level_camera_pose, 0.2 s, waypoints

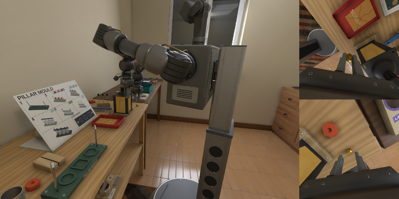R -99 410 1270, 0 100 0, 56 0 83, 36. L -148 296 1005, 0 100 0, -55 0 83, 18. Base. Camera 1267, 1 30 95, 100 -2 0
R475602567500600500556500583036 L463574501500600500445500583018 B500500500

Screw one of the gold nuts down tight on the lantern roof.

L462569510500600500432500574000
